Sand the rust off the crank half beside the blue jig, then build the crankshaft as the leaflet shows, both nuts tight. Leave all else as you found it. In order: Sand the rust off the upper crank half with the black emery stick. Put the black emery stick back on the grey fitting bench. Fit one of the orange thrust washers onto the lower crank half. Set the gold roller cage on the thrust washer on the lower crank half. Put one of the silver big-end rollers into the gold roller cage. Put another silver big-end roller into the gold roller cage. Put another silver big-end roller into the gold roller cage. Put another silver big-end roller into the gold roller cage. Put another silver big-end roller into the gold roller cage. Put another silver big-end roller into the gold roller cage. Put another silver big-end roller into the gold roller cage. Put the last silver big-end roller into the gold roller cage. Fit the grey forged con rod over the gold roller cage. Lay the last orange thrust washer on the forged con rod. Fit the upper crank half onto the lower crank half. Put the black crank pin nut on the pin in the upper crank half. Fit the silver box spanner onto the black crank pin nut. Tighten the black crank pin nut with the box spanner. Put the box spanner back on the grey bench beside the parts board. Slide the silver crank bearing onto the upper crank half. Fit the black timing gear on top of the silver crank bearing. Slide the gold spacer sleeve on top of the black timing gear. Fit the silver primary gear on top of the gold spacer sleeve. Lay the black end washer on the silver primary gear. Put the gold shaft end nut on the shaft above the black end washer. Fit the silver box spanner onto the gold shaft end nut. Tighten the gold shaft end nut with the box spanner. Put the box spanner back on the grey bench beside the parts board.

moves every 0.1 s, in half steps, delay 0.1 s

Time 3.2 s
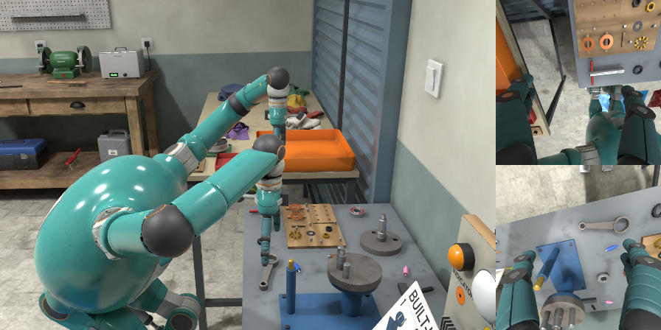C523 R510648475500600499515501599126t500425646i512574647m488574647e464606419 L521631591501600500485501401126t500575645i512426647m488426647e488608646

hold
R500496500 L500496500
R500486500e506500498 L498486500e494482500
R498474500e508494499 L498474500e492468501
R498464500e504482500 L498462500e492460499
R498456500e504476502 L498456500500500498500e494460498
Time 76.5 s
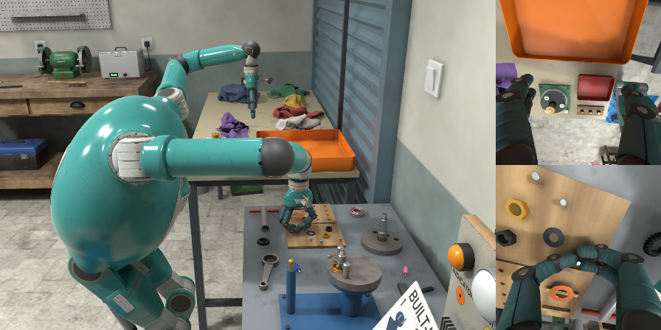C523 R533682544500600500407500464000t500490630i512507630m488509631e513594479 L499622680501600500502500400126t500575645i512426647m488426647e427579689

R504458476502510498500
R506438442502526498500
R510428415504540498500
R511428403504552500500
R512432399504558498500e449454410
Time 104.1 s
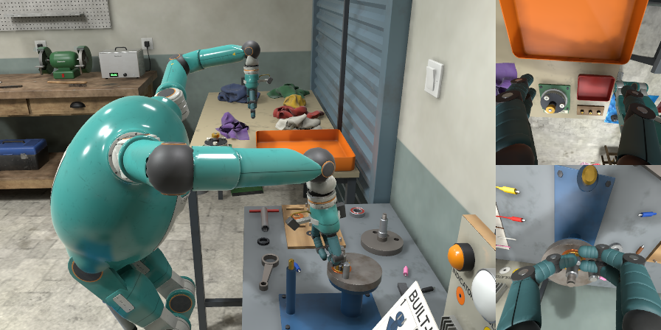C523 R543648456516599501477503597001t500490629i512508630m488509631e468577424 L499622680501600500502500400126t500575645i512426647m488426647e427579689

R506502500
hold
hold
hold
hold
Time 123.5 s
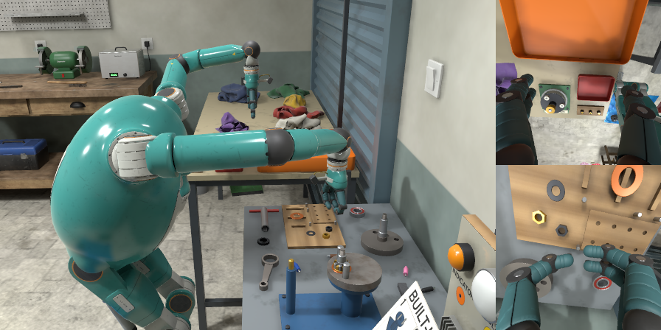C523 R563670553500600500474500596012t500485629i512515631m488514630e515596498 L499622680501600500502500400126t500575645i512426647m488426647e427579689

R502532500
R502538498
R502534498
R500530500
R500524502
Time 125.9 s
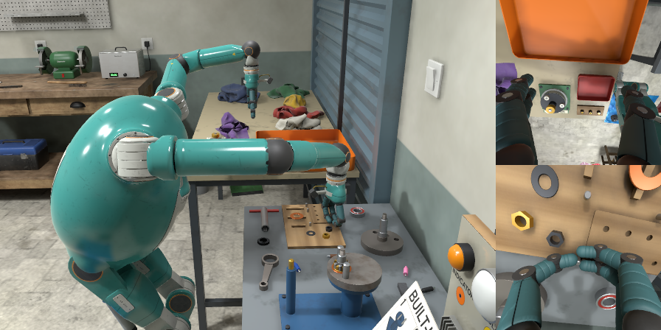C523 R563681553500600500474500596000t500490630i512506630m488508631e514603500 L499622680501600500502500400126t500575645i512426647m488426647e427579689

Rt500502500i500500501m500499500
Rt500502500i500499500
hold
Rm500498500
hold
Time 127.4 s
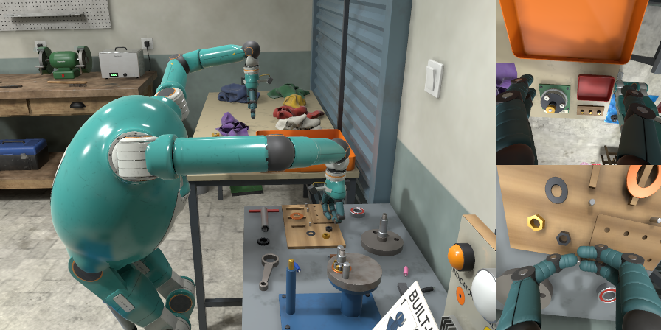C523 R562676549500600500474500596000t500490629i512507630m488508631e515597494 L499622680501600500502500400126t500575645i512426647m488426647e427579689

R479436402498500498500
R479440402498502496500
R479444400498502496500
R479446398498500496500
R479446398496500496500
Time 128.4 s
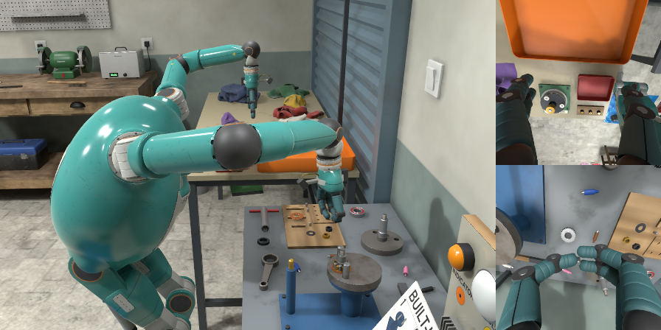C523 R550645495510599497475505597000t500490629i512507630m488508631e493575444 L499622680501600500502500400126t500575645i512426647m488426647e427579689

R478464392498502496500e428490441
R478470390498502498500
R478474392498500498500
R483488410498500498500
R487496437
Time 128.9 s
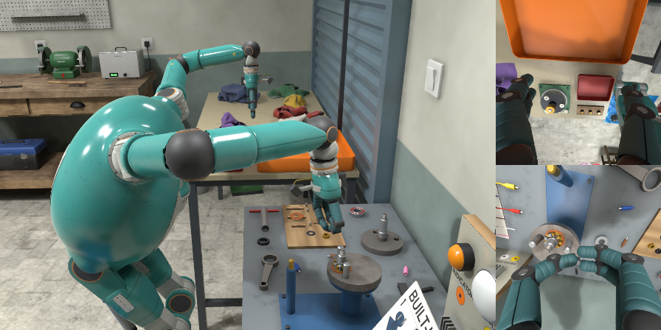C523 R544635466514599495476508597000t500490629i512507630m488508631e473574428 L499622680501600500502500400126t500575645i512426647m488426647e427579689

R494500467
R499500490498500500500
hold
hold
R500522500500502500500
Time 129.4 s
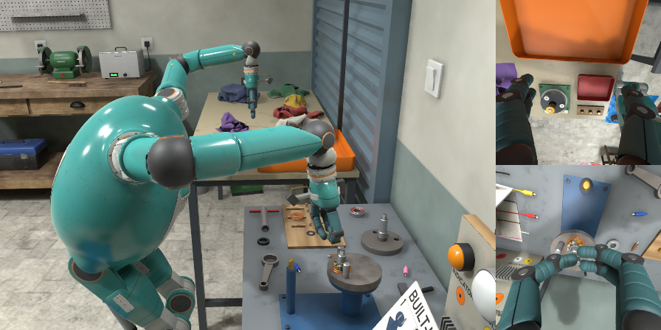C523 R543635457514599494476509597000t500490629i512507630m488508631e468575425 L499622680501600500502500400126t500575645i512426647m488426647e427579689

R502546498
R502558498
R502552500500502500500
R502536498
R502520498
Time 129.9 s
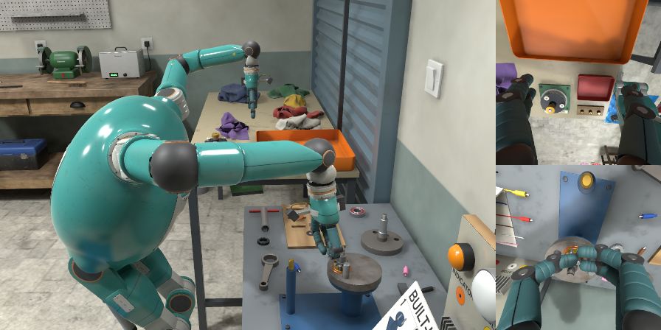C523 R543646457514599494478509597000t500490629i512507630m488508631e469577425 L499622680501600500502500400126t500575645i512426647m488426647e427579689

R506508498
R506504496
R506502498
hold
R502500500
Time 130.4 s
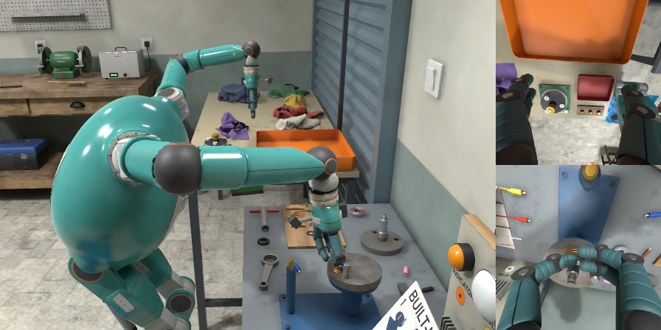C523 R544649456514599494478509597000t500490629i512507630m488508631e471578425 L499622680501600500502500400126t500575645i512426647m488426647e427579689

R502502500
hold
hold
hold
hold
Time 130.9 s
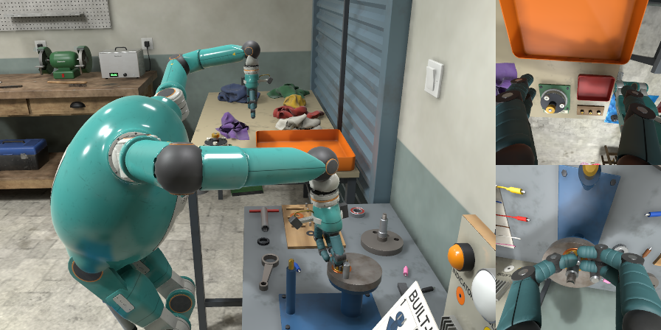C523 R545649456514599494478509597000t500490629i512507630m488508631e471578426 L499622680501600500502500400126t500575645i512426647m488426647e427579689

Rt500501500m500499500
Rt500499500i500501500m500501500
Rt500497500i500503500m500503500
Rt500495500i500504500m500504500
Rt500494500i500506500m500506499
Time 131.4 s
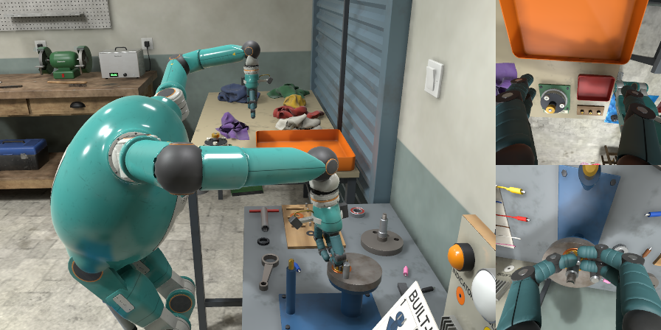C523 R545649456514599494478509597002t500489629i512507630m488509632e471578426 L499622680501600500502500400126t500575645i512426647m488426647e427579689

Rt500495500i500505500
Rm500503499
Rt500498501i500503501m500501500
hold
hold
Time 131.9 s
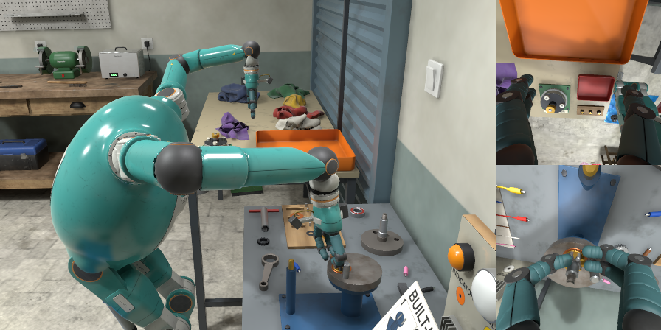C523 R545649456514599494478509597013t500483629i512513630m488515630e471578426 L499622680501600500502500400126t500575645i512426647m488426647e427579689

Rt500501500
hold
hold
hold
R500496500
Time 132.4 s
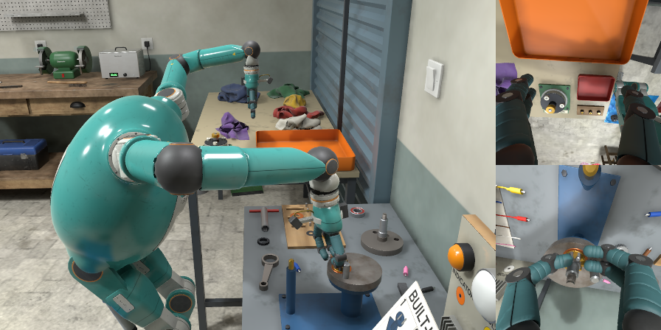C523 R545649456514599494478509597014t500484629i512515631m488515631e471578426 L499622680501600500502500400126t500575645i512426647m488426647e427579689

R500492500
R494494500499504492500
R488500497495506486500
R491506491495506490500
R495510490
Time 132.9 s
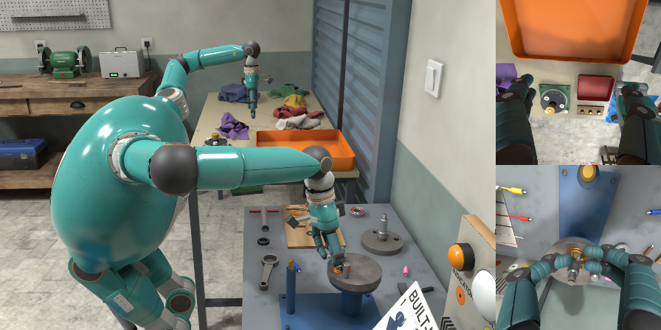C523 R543648456519598492481512597013t500484629i512515631m488515631e468578424 L499622680501600500502500400126t500575645i512426647m488426647e427579689

R497510488
R497504488
R497500488
R499500490
R499500490
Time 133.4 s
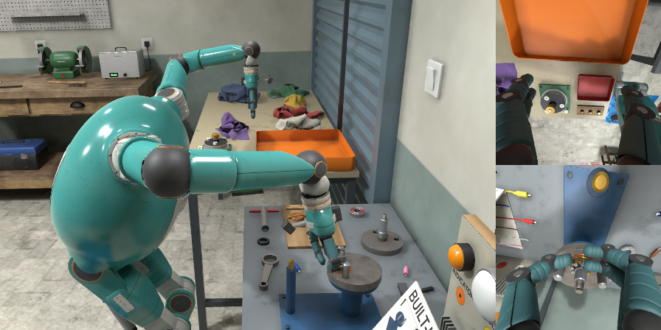C523 R542649453521597491482513598014t500484629i512515631m488515631e466578423 L499622680501600500502500400126t500575645i512426647m488426647e427579689

R499500490
R498496494
R498490502
R498478504
R500462502
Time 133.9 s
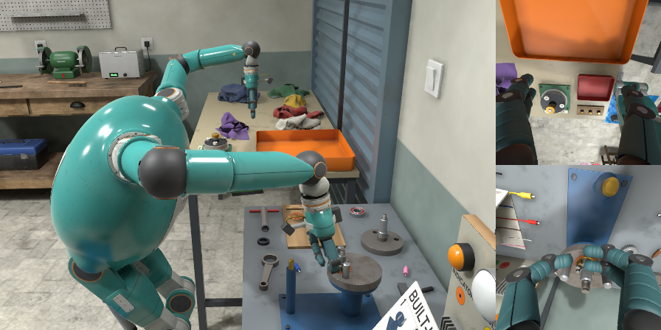C523 R542648451521597491482513598014t500484629i512515631m488515631e465578422 L499622680501600500502500400126t500575645i512426647m488426647e427579689

R500440500
R500430500e494480504
R500452500
hold
R500500500
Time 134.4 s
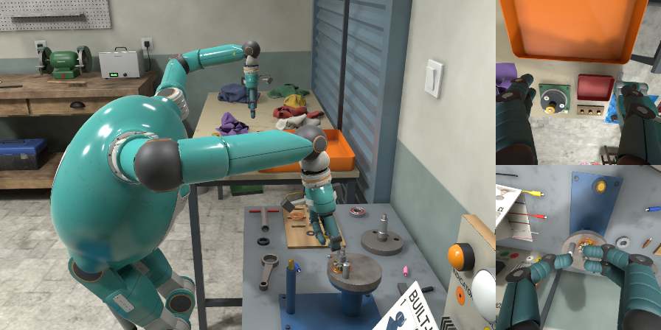C523 R542635451521597491482513598014t500484629i512515631m488515631e463575423 L499622680501600500502500400126t500575645i512426647m488426647e427579689

hold
R500502506500498500500
R502510530500492502500
R502520558502486502500
R504528587502476504500
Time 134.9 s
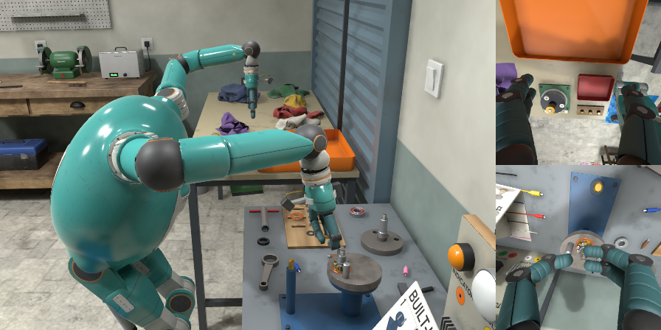C523 R542636454520598491480513597013t500484629i512515631m488515631e464575423 L499622680501600500502500400126t500575645i512426647m488426647e427579689

R502532604502466506500
R502534614502460506500
R503534617502456506500e567500545
R504534615501452508500e568496553
R504532615501448508500
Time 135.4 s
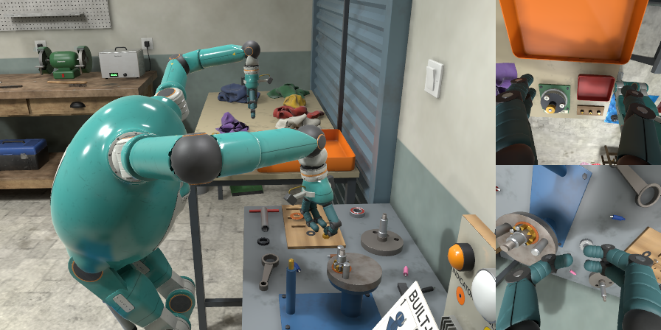C523 R543644482517599498450510586013t500484629i512515631m488515631e479575432 L499622680501600500502500400126t500575645i512426647m488426647e427579689

R504532615499446508500
R504532615497448508500
R502534614497448510500
R504534615497448508500
R504538615498452506500e557520595
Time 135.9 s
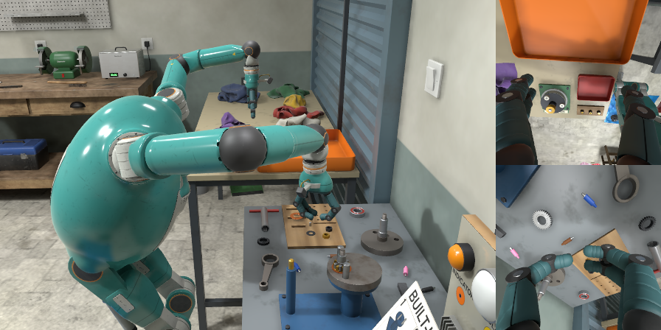C523 R543653513507600503414505551013t500484629i512515631m488515631e499578451 L499622680501600501502500400126t500575645i512426647m488426647e427579689

R504540613496454506500
R502546610496458504500
R502552604498464504500
R502548580498474502500
R500538552498484500500
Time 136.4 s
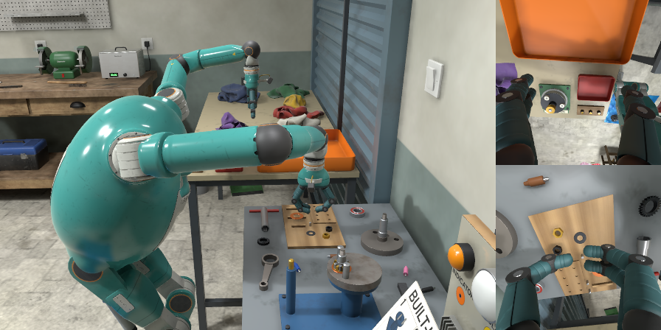C523 R544665543500600501401500512013t500484629i512515631m488515631e512587478 L499622680501600501502500400126t500575645i512426647m488426647e427579689

R500522526
hold
hold
R500500498
R500502498
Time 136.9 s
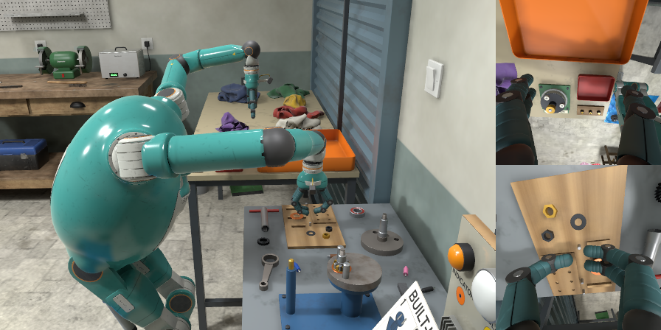C523 R544670550500600500400500505013t500484629i512515631m488515631e514591486 L499622680501600500502500400126t500575645i512426647m488426647e427579689

R500516498
R500530498
R498534498
R498532500
R500528500
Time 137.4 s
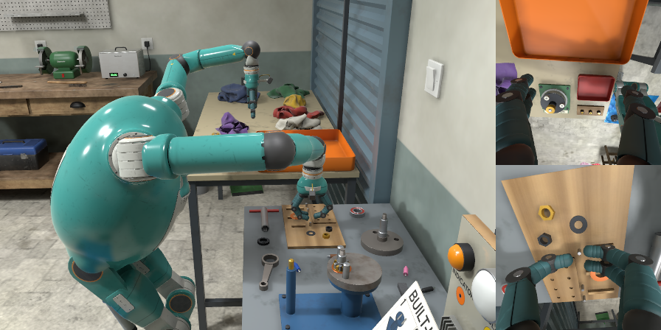C523 R544676550500600500400500505013t500484629i512515631m488515631e514594486 L499622680501600500502500400126t500575645i512426647m488426647e427579689

R500524500
R500518500
R500514500
hold
hold
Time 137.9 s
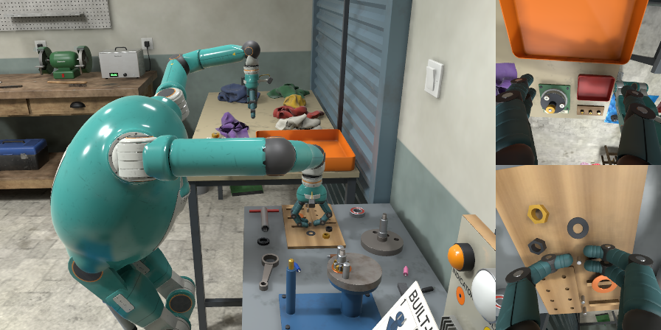C523 R544681550500600500400500505013t500484629i512515631m488515631e514597486 L499622680501600500502500400126t500575645i512426647m488426647e427579689

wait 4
Rt500505500i500495500m500495500
hold
Ri500495500m500495500
Rt500504500i500495500m500495500
Rt500503500i500495500m500495500
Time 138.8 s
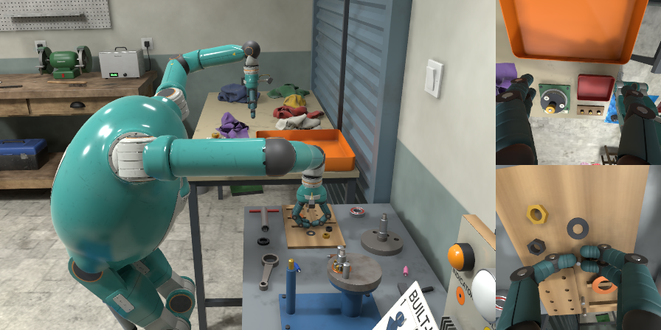C523 R544682550500600500400500505004t500489629i512510631m488510630e514597486 L499622680501600500502500400126t500575645i512426647m488426647e427579689

R500500502t500504500i500495500m500495500
Rt500499499i500500499m500500499
hold
hold
Rt500501500i500499500m500498500
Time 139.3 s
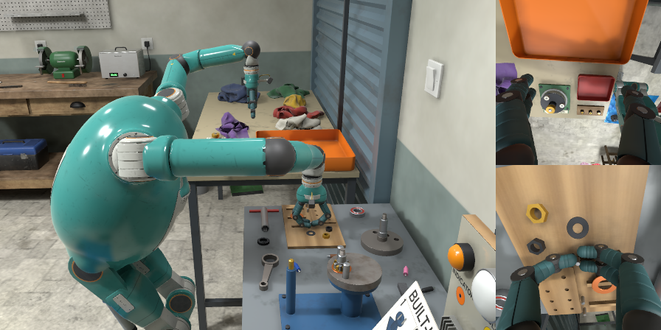C523 R544682550500600500400500505001t500489629i512507630m488508630e514597487 L499622680501600500502500400126t500575645i512426647m488426647e427579689

Ri500499500
Rm500498500
hold
R500494498t500501499
R500480496
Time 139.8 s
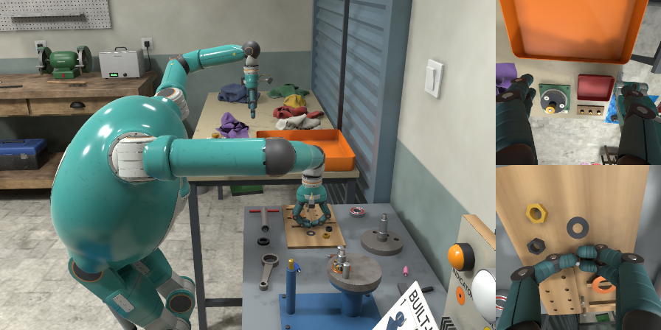C523 R544682550500600500400500505001t500489630i512506630m488508631e514597487 L499622680501600500502500400126t500575645i512426647m488426647e427579689

R500460476502506500500
R500442444502518500500
R498434418502528498500e478444418
R499434408502532498500
R499440404502536498500
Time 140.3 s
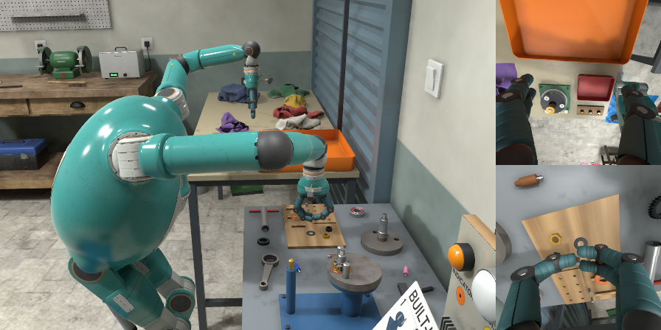C523 R544668537502600502402502520000t500490629i512506630m488508631e512589475 L499622680501600500502500400126t500575645i512426647m488426647e427579689

R499442404502542498500
R499444402502544496500
R499446402502546496500
R499448400502548496500
R499450400500548494500
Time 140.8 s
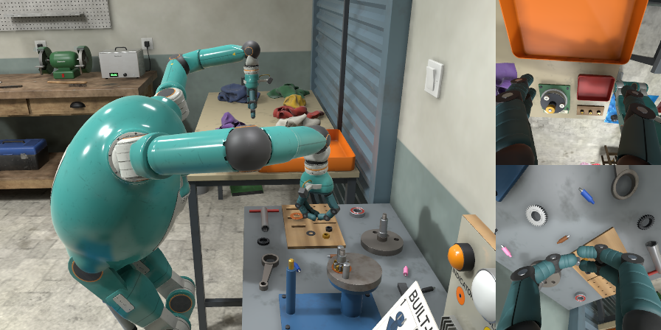C523 R544653510507600503418504557000t500490629i512506630m488508631e499579451 L499622680501600500502500400126t500575645i512426647m488426647e427579689

R499454400500548494500e438476439
R500456398500546496500e438480445
R498458396500544496500e439486451
R498460396498542496500
R500464394498538496500
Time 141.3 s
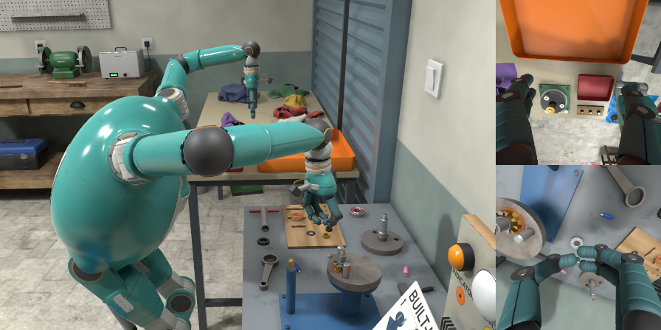C523 R543640482512599499450507587000t500490629i512506630m488508631e482574435 L499622680501600500502500400126t500575645i512426647m488426647e427579689

R500472392498534496500
R499482404498528498500
R500492426498518498500
R502498452498510498500
R499498480
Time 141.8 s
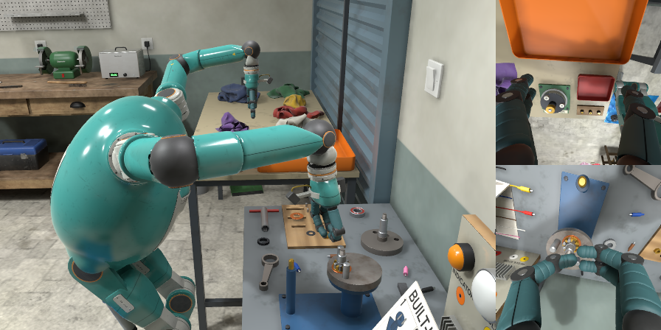C523 R543635458515599495474509596000t500490629i512506630m488508631e469575426 L499622680501600500502500400126t500575645i512426647m488426647e427579689

R500498496
hold
hold
R500524502500502500500
R498546502
R498556502502502500500
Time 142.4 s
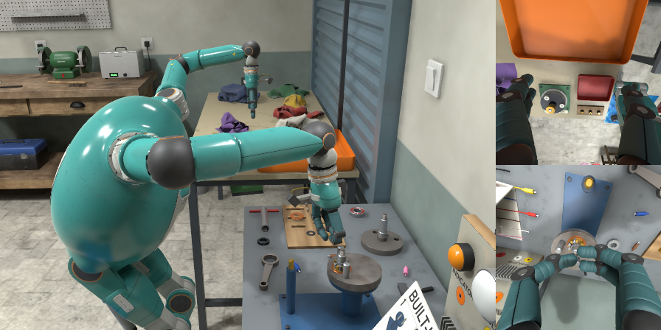C523 R543636456515599495476509597000t500490629i512506630m488508631e468575425 L499622680501600500502500400126t500575645i512426647m488426647e427579689

R498552502
R500538500e504504500
R504520498e504498502
R506506498
R506502498
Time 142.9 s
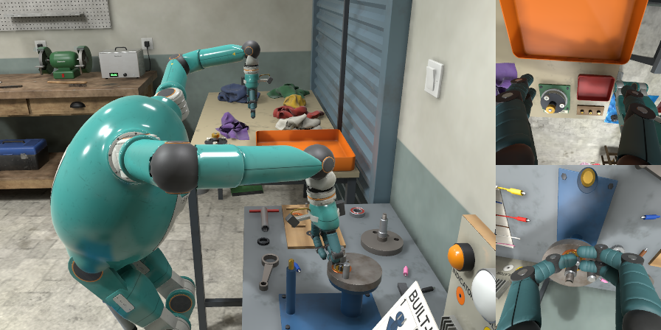C523 R543648457515599495476508597000t500490629i512506630m488508631e469577425 L499621680501600500502500400126t500575645i512426647m488426647e427579689

R506500498
hold
R502504500
hold
hold
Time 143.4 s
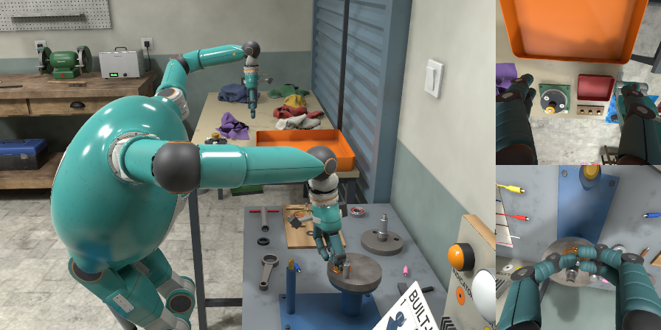C523 R544648456515599495476508597000t500490629i512506630m488508631e470577425 L499622680501600500502500400126t500575645i512426647m488426647e427579689

hold
hold
Rt500500501m500499500
Rt500498500i500502500m500502500
Rt500497500i500503500m500503500
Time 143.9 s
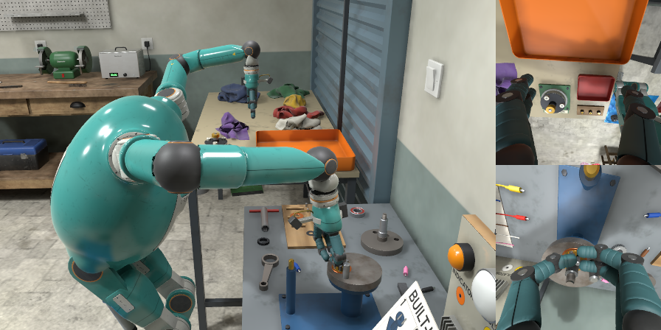C523 R544649456515599495476508597001t500489630i512506630m488508631e470577425 L499622680501600500502500400126t500575645i512426647m488426647e427579689

Rt500496500i500505500m500505500
Rt500496500i500506500m500506500
hold
Rt500499500i500504501
hold
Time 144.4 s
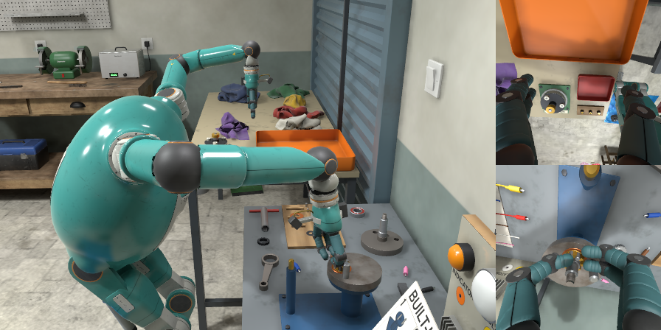C523 R544649456515599495476508597012t500484630i512513630m488514631e470577425 L499622680501600500502500400126t500575645i512426647m488426647e427579689

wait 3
R500496500
R500494500500502498500
R494496498496506494500
R488500495493508489500
R489506491495506492500
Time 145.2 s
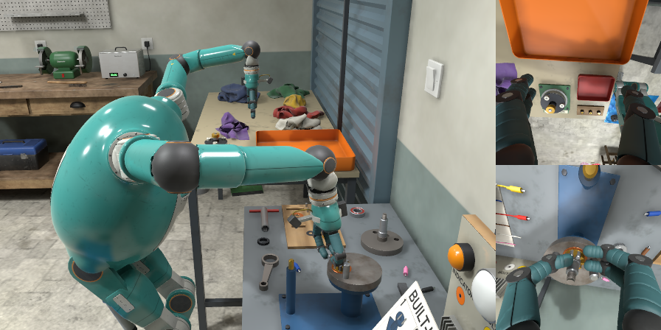C523 R544648456517598494478510597013t500484630i512514631m488515631e469577425 L499622680501600500502500400126t500575645i512426647m488426647e427579689

R495510488498504496500
R499508486
R499504490
R497502490
R499500490m500499499
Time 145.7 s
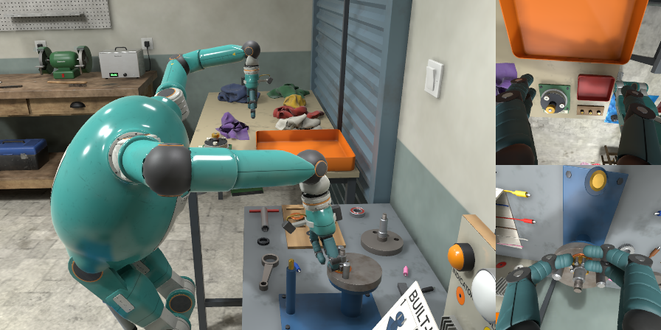C523 R543649453521597491482513598013t500484630i512514631m488515631e466578423 L499622680501600500502500400126t500575645i512426647m488426647e427579689

R501500490
R501498492
R498496496
R498490502
R498478504
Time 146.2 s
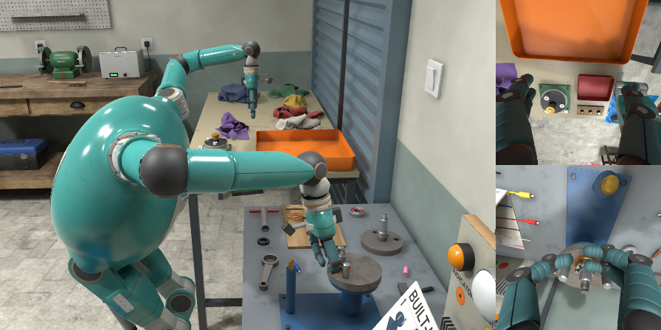C523 R542649451520597491482513598013t500484630i512514631m488515631e465578423 L499622680501600500502500400126t500575645i512426647m488426647e427579689

R498462502
R500440500
R500428500
R500452500
R500484500
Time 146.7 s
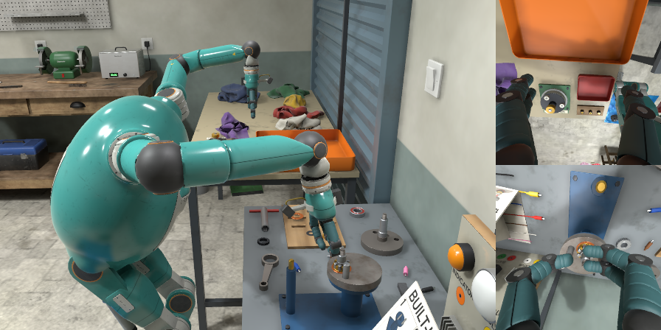C523 R542637452521597491482513598013t500484630i512514631m488515630e463576423 L499622680501600500502500400126t500575645i512426647m488426647e427579689

hold
hold
R500510530500498500500
R501518564500496502500e531492516
R501526594502492504500e548488528
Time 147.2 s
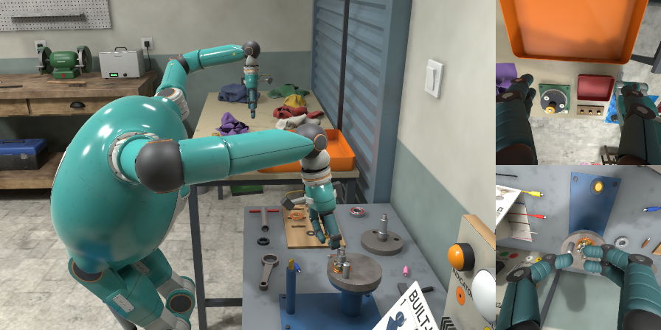C523 R542635454521597491482513597013t500484630i512514631m488514630e464575423 L499622680501600500502500400126t500575645i512426647m488426647e427579689

R502530612502490504500
R501534618502488504500
R501536618504488506500
R501536618504488506500
R501536618502486506500e571500565
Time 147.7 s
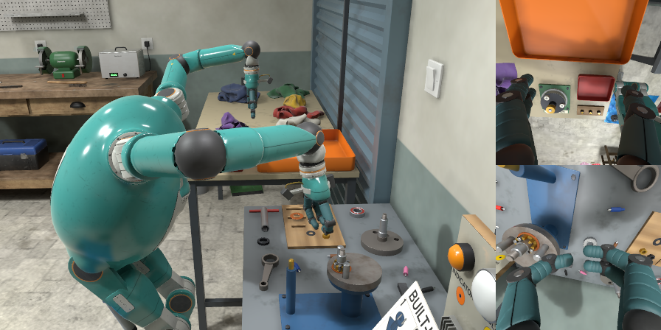C523 R542644483517598494472511595013t500484630i512514631m488514630e481574433 L499622680501600500502500400126t500575645i512426647m488426647e427579689

R501534618502484506500e571504573
R501532618504484506500e566510577
R501534618503484508500e564514585
R501534618501484508500
R501534620502484506500
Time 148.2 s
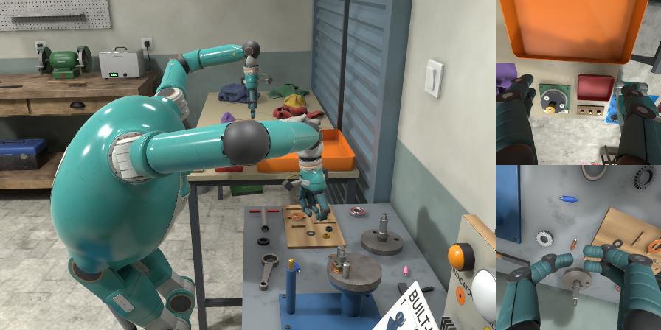C523 R543653515511599498458507591013t500484630i512514631m488514630e500576454 L499622680501600501502500400126t500575645i512426647m488426647e427579689

R501536618502484506500
R501534618502486506500
R501532618502486506500
R501532618502486506500
R501530618502488504500e512530613
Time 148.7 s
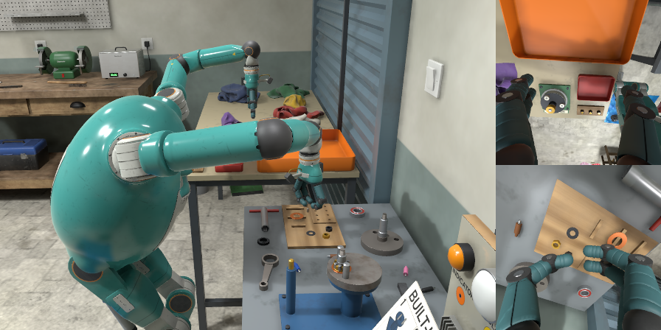C523 R543662548504600499446503584013t500484630i512514631m488514630e512585482 L499622680501600501502501400126t500575645i512426647m488426647e427579689

R501528620502488504500
R499524616502490502500
R499520594500492502500
R501514568
R501506536502498500500
